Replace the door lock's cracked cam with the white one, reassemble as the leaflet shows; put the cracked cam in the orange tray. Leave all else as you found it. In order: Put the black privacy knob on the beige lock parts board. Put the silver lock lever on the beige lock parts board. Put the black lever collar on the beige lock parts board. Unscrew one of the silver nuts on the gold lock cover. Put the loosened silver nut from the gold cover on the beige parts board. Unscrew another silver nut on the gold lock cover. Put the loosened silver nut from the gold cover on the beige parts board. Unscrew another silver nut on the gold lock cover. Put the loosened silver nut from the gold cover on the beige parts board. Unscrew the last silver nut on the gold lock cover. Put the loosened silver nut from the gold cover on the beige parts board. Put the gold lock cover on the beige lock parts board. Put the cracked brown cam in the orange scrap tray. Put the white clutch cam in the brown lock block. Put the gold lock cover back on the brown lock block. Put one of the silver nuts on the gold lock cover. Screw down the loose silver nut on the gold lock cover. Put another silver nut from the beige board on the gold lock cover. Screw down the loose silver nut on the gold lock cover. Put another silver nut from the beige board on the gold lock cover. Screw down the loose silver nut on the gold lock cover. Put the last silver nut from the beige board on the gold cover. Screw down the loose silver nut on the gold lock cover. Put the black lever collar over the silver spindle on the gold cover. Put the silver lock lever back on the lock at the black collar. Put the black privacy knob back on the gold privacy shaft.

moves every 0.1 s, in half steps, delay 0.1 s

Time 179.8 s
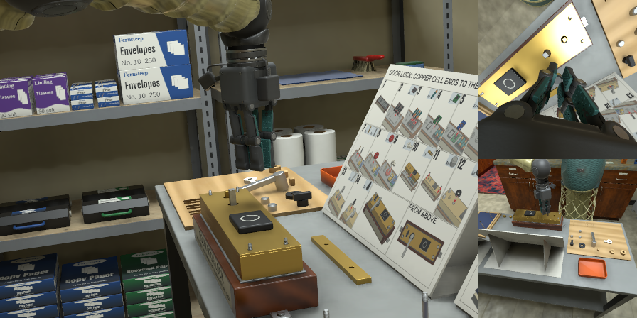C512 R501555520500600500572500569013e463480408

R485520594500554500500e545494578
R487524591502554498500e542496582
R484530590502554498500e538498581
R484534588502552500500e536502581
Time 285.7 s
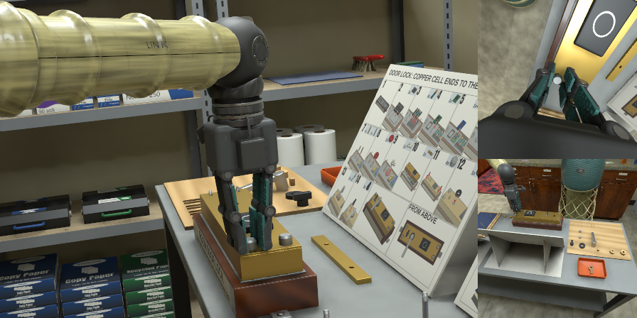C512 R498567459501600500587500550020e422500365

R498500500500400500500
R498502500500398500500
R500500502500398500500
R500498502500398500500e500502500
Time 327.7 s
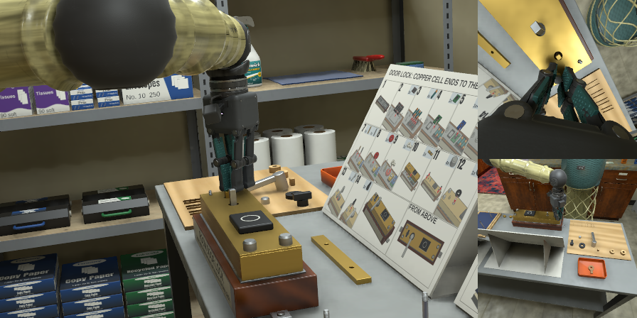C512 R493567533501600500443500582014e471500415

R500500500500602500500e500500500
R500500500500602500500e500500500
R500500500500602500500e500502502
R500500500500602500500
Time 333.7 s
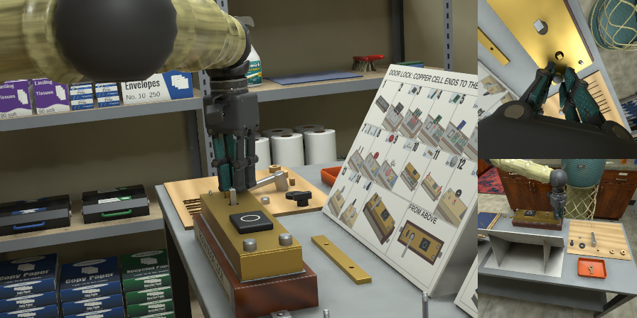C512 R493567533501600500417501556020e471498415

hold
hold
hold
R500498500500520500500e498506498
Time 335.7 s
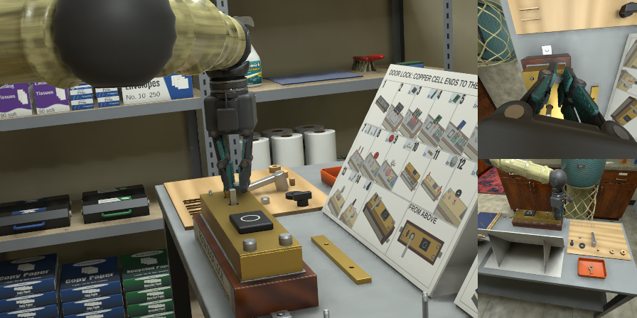C512 R493567533500600500595500467014e471500415

R500498502500602500500e500500502
R500498502500602500500e500500502
R500498502500602500500e500500502
R500498502500602500500e500498502
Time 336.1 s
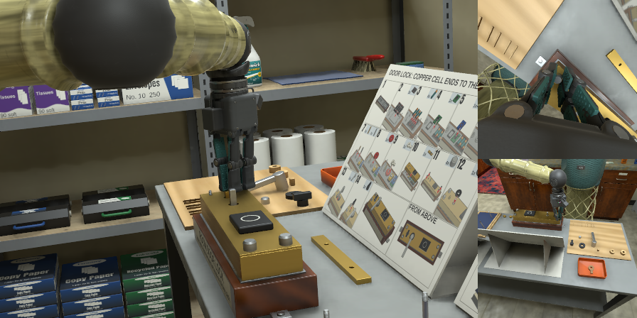C512 R493567533500600500546500411014e471500415

R500498502498602500500e500500502
R500498502498602500500e502500502
R500498500500600498500e500500500
R500498500500602498500e500496500
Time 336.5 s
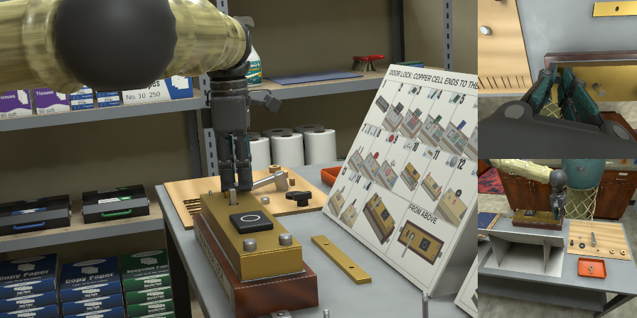C512 R493567533501600500463500407014e471500415

R500498500500602500500e500500500
R500498500500602500500e500500502
R500498500500598500500e500500502
R500498500500568500500
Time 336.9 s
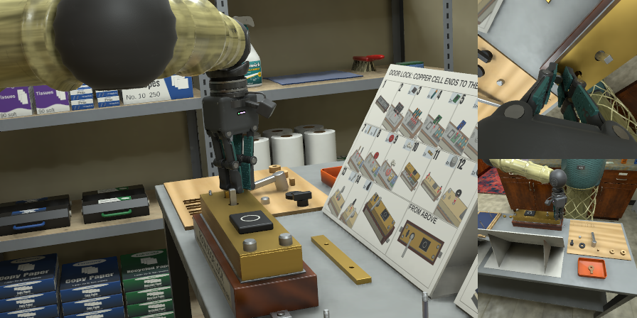C512 R493567533501600500414501450014e471500415

R500498500500528500500
hold
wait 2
R500498500498498500514
R500498500498490500505
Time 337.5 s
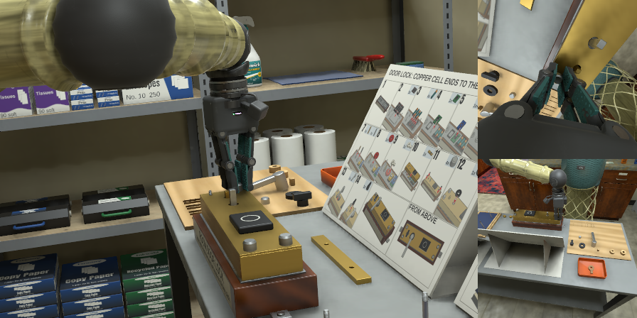C512 R493567533501600500408501461014e471500415

R500498500500454500500e500502500
R500498502500418500500e500504500
R500500502500402500500
R498502500500398500500e500500500
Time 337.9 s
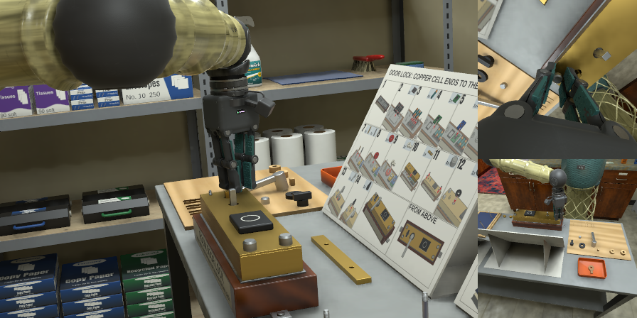C512 R493567533501600500432501427019e471500415

R500496502500398500500e500500500
R498500500500398500500e500502502
R498502500500398500500
R500496502500398500500e500494500
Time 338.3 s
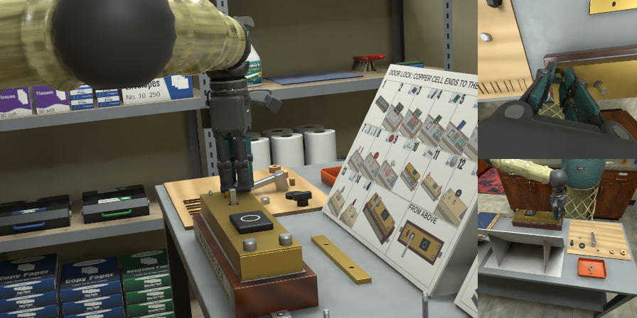C512 R493567533501600500501500400019e471499415

R498500502500398500500e502504502
R500500500500398500500e500504500
R502500500500400500500
R498502500500400500500e500502500
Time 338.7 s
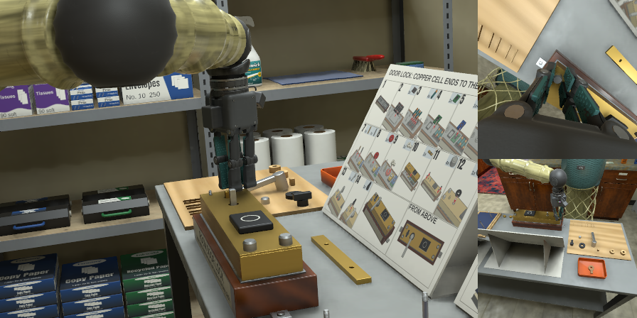C512 R493567533500600500577500436019e471499415

R500494502500398498500
R498500500500398500500e500502500
R500500500500398500500
R500502500500398500500e500502500
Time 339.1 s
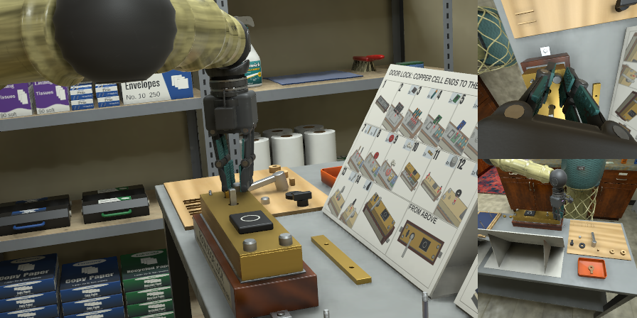C512 R493567533501600500600499507019e471499415

R500498502500400500500e500502500
R498500502500400500500e500502500
R500498500500398500500e500500500
R500498500500398500500
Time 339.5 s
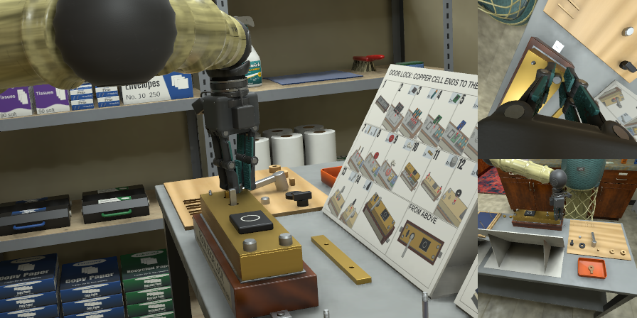C512 R493567533501600500568500574019e471499415

R498502500500398500500e500500500
R498500500500398500500
R500500500500400500500e500502498
R500498502500400500500e500504500
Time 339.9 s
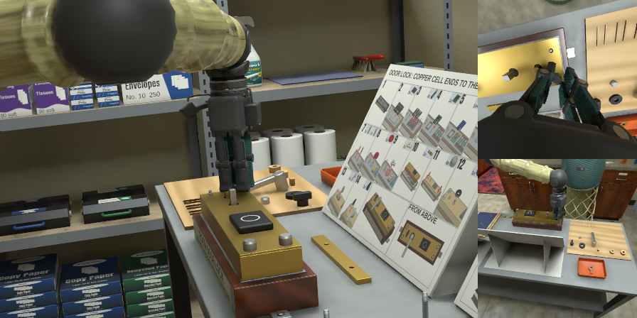C512 R493567533501600500507500600019e471498415

R500500502500398500500
R500500500500398500500e500500498
R500496500500398500500
R498502500500418500500e500502498
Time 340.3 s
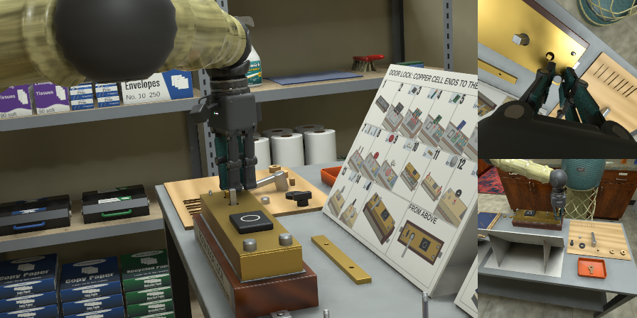C512 R493566533501600500437501577019e471498415

R498502500500458500500
R500500500500488500481
hold
hold
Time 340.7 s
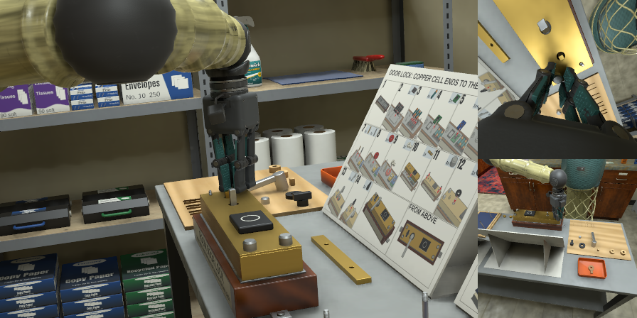C512 R493567533501600500417501556014e471499415

hold
R500500500500520500500
R500500500500560500500e500502498
R500498500500590500500e500504498
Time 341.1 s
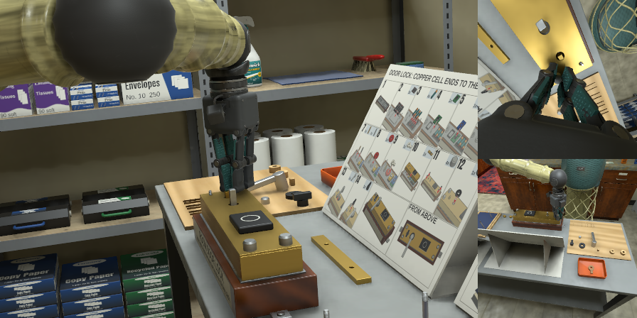C512 R493567533501600500424501565013e471499415

R500498500500600500500e500502500
R500498500500602500500e500500500
R500498500500602500500e500500500
R500498500500602500500e500500500
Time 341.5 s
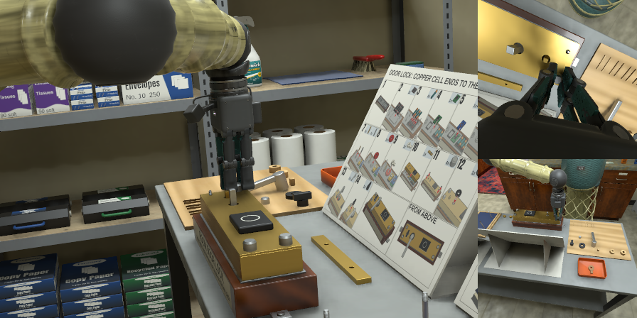C512 R493567533501600500489500599013e471499415

R500498500500602500500e500500500
R500498500500602500500e500500500
R500498500500602500500e500500500
R500498500500602500500e500500500
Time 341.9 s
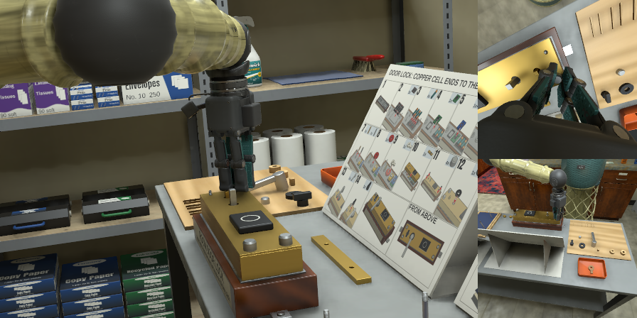C512 R493567533501600500561500579013e471499415

R500498500500602500500e500500500
R500498500500602500500e500500500
R500498500500602500500e500500502
R500498500500604500500e500500502
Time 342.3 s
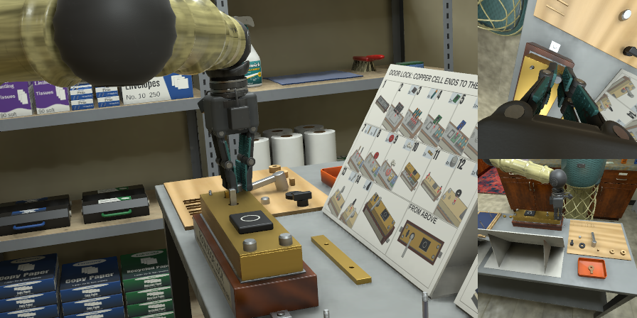C512 R493567533501600500599499515013e471499415

R500498500500602500500e500500502
R500498500500600500500e500500502
R500498500500602500500e500500502
R500498500500602500500e500500502
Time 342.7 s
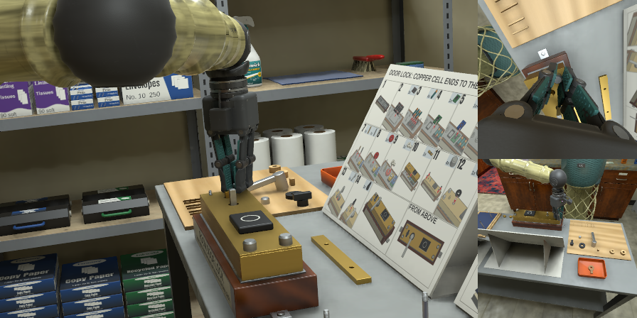C512 R493567533501600500576499435013e471499415

R500498500500602500500e500500502
R500498500500602500500e500502502
R500498500500602500500
R500498500500602500500e500500502
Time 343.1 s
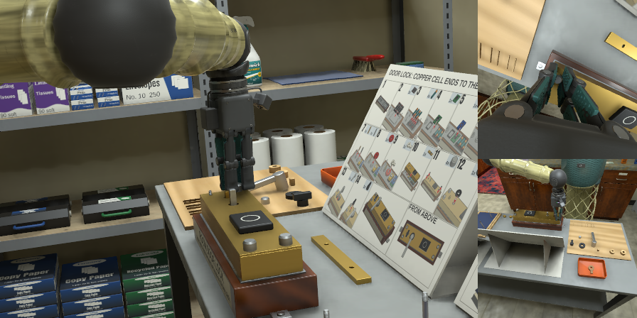C512 R493567533501600500519500402013e471499415

R500498500500602500500e500504500
R500498500500602500500e500504500
R500498500500602500500
R500498500500602500500e500500500
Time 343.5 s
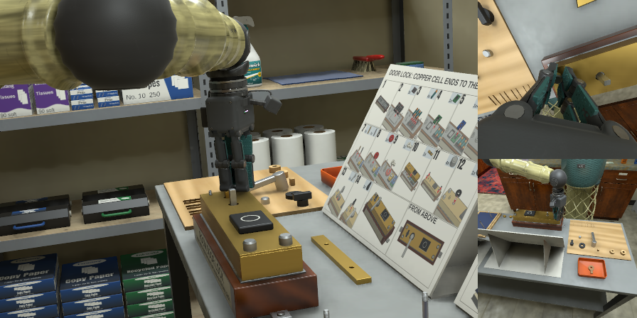C512 R493567533501600500445500416013e471499415

R500498500500598500500
R500498500500568500500e500502500
R500498500500528500500
hold
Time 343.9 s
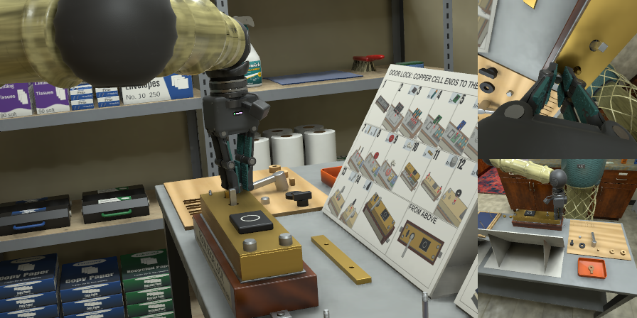C512 R493567533501600500408501460013e471500415

hold
R500498500500498500515
R500498500500488500506
R500498502500454500500e500498502
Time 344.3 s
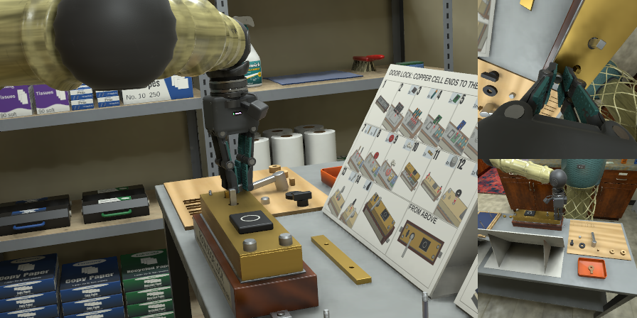C512 R493567533501600500409501458028e471500415

R500500502500418500500
R498500502500402500500e500500500
R500496502500400500500e500500500
R498502500500398500500
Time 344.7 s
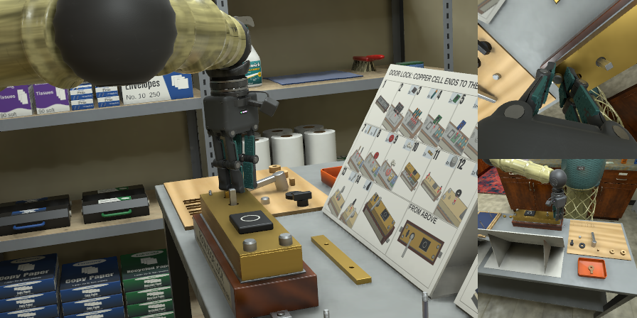C512 R493567533501600500447501415019e471499415

R500500500500398500500e500500500
R500498500500398500500
R498502500500400500500e502500502
R498500502500398500500e502504502
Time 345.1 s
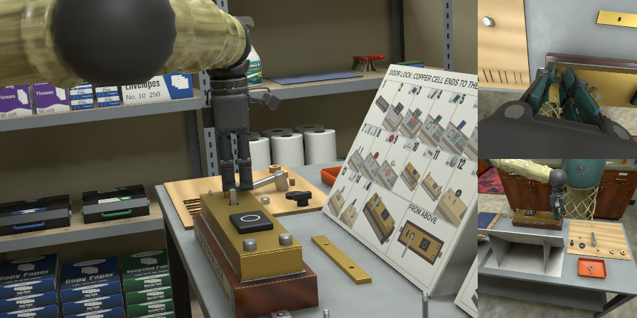C512 R493567533501600500520500402019e471499415

R500500502500398500500e500500502
R500502500500398500500e500500502
R500500500500400500500
R500498500500400498500e500498500
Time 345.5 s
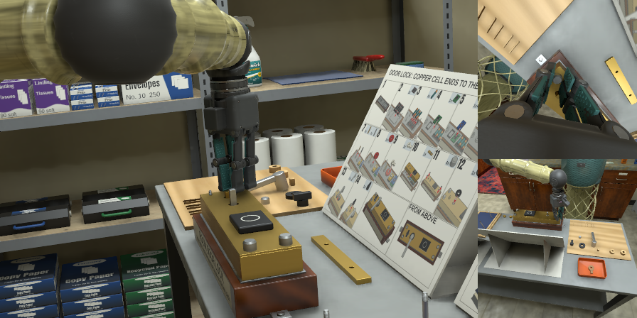C512 R493567533500600500583500444019e471498415

R498498500500398498500e500504500
R498498500500398500500
R500500502500400500500e500496500
R500500502500400500500e500504502
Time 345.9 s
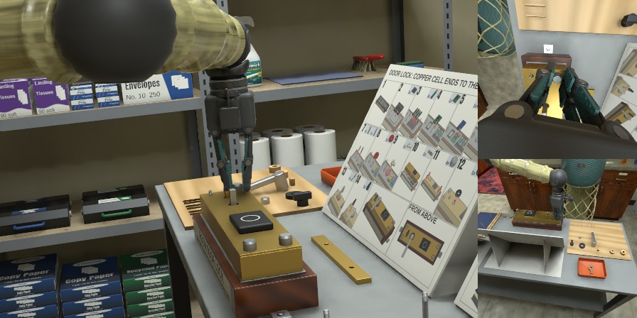C512 R493567533501600500599499516019e471498415

R500498500500398500500
R500496500500398500500e500496500
R498500500500398500500
R500500502500398500500e500502500
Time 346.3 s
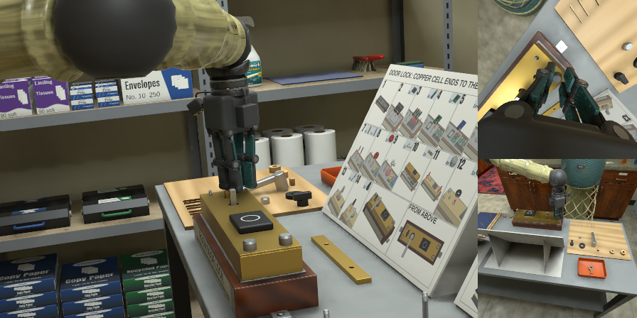C512 R493567533501600500560500580019e471498415

R500500500500398500500
R498502500500400500500e500502500
R500498500500400500500e500502500
R498500500500398500500e500502500
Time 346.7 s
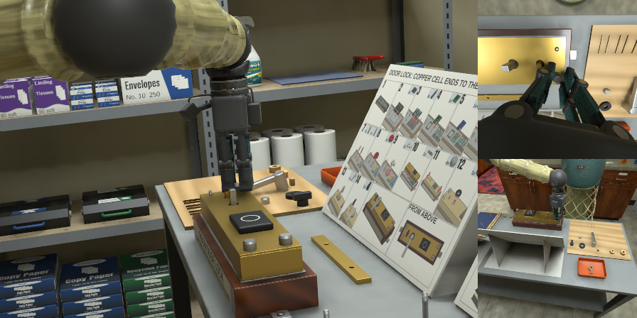C512 R493567533501600500489500599019e471498415

R500500500500398500500e500500500
R500500500500398500500e500498500
R500500502500418500500
R500498502500458500500
